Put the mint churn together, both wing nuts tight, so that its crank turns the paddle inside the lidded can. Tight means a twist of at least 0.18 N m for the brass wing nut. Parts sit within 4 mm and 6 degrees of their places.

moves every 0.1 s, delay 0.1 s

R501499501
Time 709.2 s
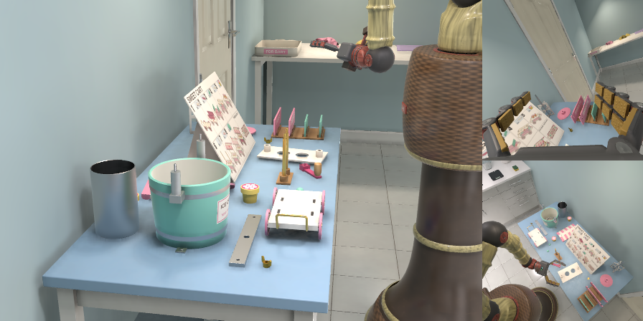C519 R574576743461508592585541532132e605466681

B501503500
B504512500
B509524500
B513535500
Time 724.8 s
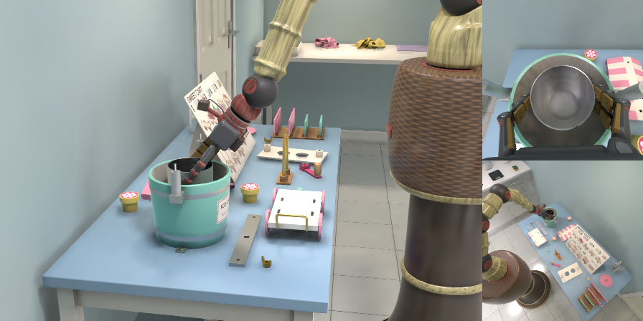C519 R469628591439579508512500599109e561483610

hold
hold
hold
hold
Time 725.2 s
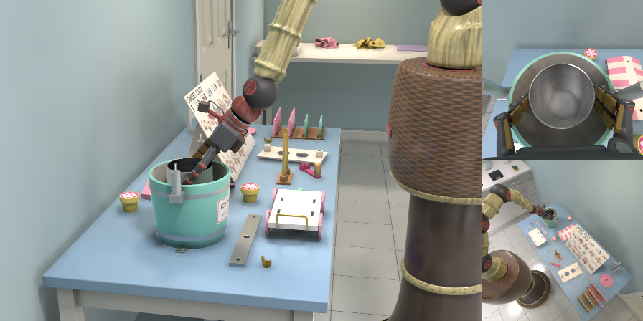C519 R469629591439579508512499599118e561484610

hold
R502498501
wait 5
R500498501
hold
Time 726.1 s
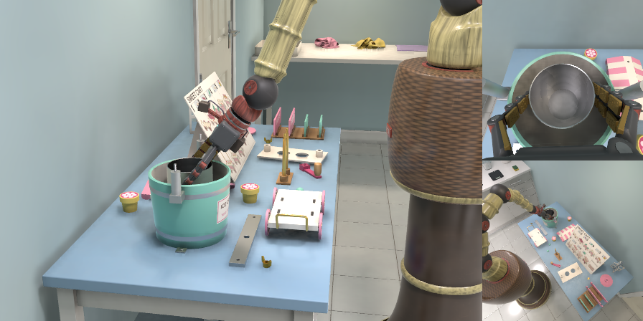C519 R469629591439579508512500599122e561484610

hold
hold
R502483502
R502467502
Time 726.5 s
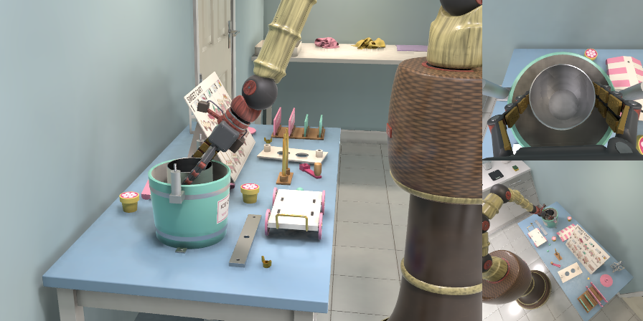C519 R469629591439579508512500599122e561484610

R501450501500501500500
R502445504500503499500
R502442510499509497500
R503446520499516495500
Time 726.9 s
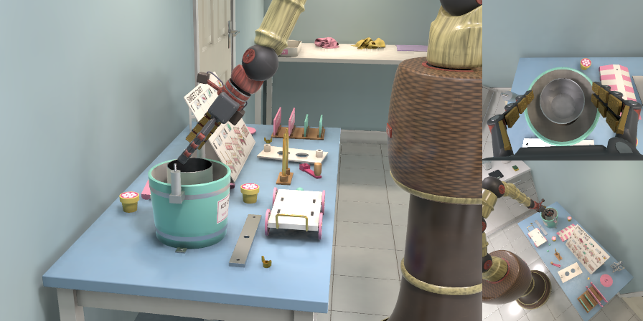C519 R469609592440579509515500599122e565470612

R504455532498524493500
R506465541497530491500
R507476544495534490500
R507482543494536490500
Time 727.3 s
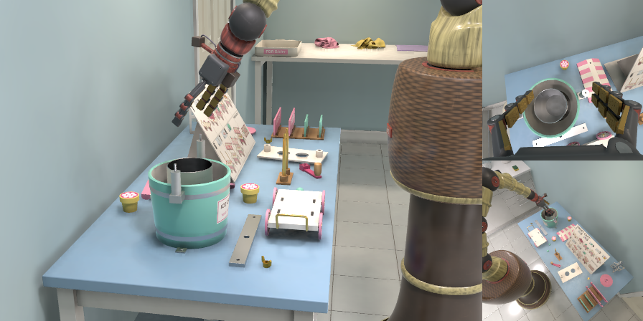C519 R470592605454585525549501587122e568455616

R508489541493536491500
R507490539492536492500
R507493539492536494500
R506493539491535495500
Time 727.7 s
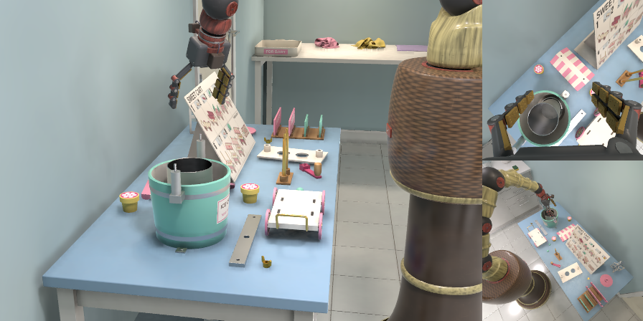C519 R472588621479592533585501552122e564454623

R506494540490535496500
R505494540490535497500
R506496540490535499500
R505496539490535500500
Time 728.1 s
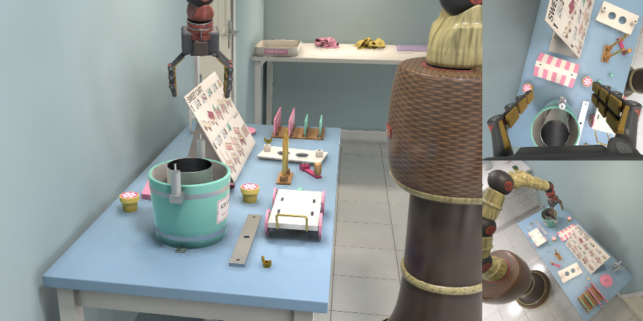C519 R474586637499597525600500504122e560455634

R505496538490535502500
R504496538491535503500
R505497538491534504500
R505498538491534505500
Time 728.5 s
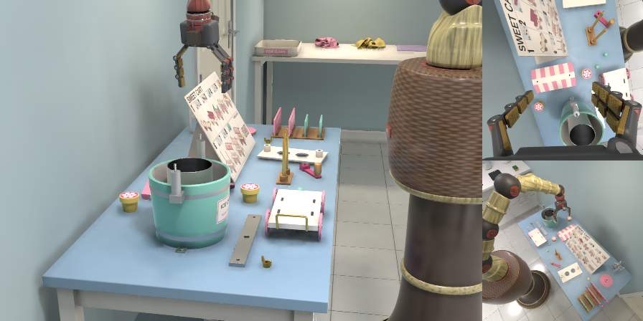C519 R475585653505599510589501454122e559454647

R504498539494535505500
R504497540496536504500
R504497540498536502500
R505498540499535501500
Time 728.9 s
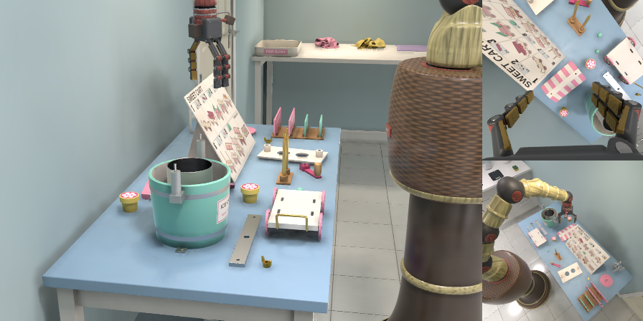C519 R477585669500600500555500416122e561452659

R504498540500535500500
R504498540501536500500
R504498541501536500500
R505499540501536500500
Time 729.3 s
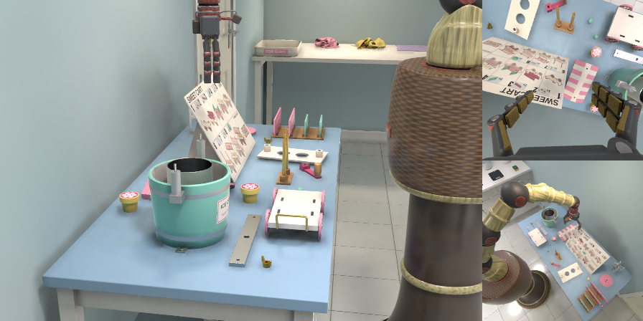C519 R478585685500600500506500400122e562452668

R505499540500536500500
R505498540500536500500
R505498540501536500500
R504498540501536500500
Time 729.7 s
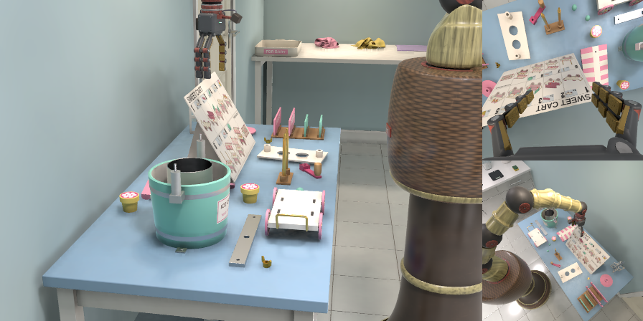C519 R480585702500600499455500411122e563454676

R504498539501536500500
R505498539500536500500
R505498539500536500500
R505498540500536500500
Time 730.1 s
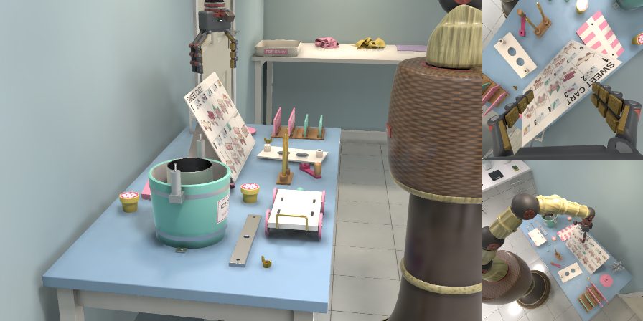C519 R482585719501600499416500445122e564456685

R504498538496536499500
R504499537491535498500
R504499536488534499500
R504499536488533500500
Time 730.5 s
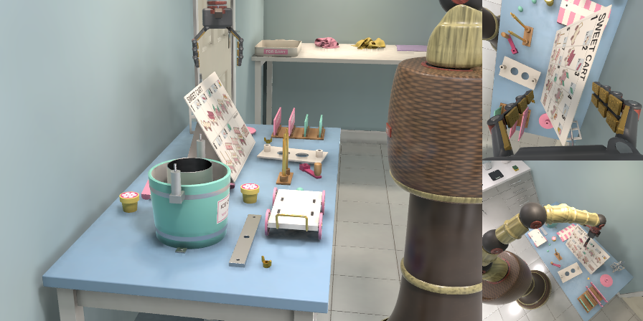C519 R483585735501600490400500494122e564462696

R504498536488533502500
R504498535488534504500
R504499536488534505500
R504499537489534507500
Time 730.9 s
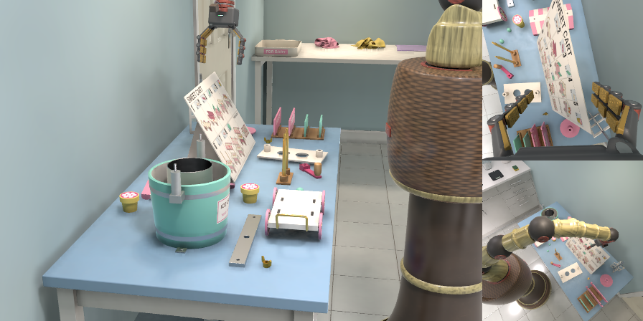C519 R484585750489596475409500542122e567469710

R503500537490534508500
R503499537492534509500
R503499537493534510500
R503500537494534512500
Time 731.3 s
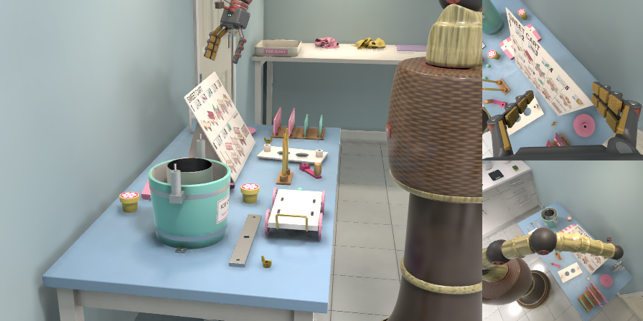C519 R485586767465590473440501580122e575471720

R502501538495534513500
R502502539496534513500
R502504542498534513500
R502506546500533513500
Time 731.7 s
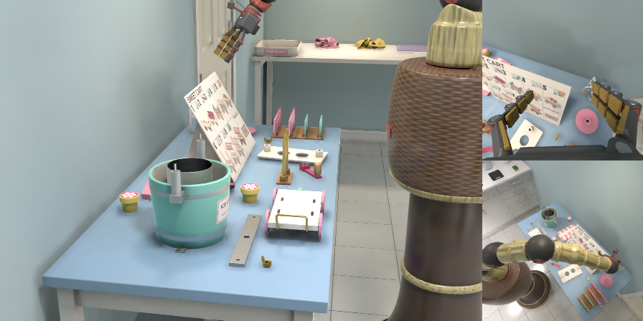C519 R486587783441580490485501599122e583469725

R503514548502531512500
R501520548503527510500
R496528536502519507500
R490530523502511504500
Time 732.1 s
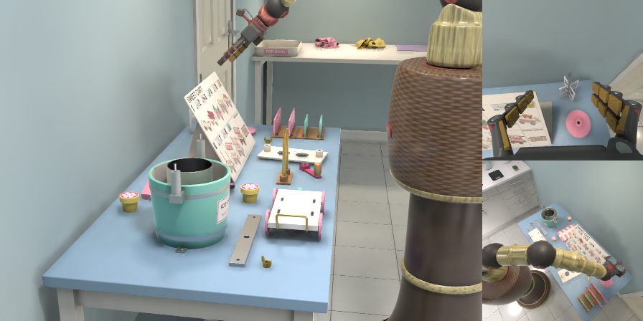C519 R486594803431570518526501596122e585474728

R487525510502505502500
R487514503
R492504499
hold
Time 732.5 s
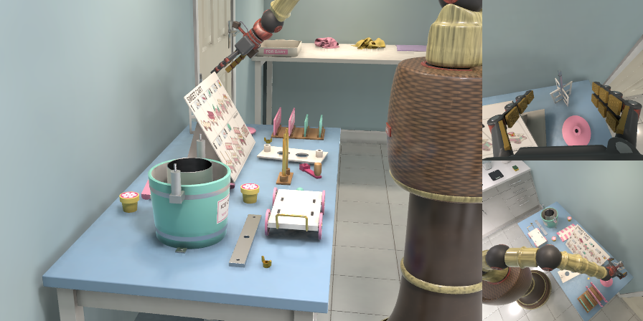C519 R481604809431569523533501594122e581486731

hold
hold
R501499498
hold
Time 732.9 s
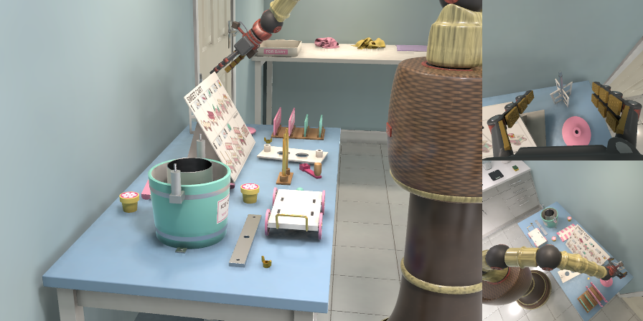C519 R481604808431568523533501595122e581486731

R501499497
R501499495
hold
Re493500503
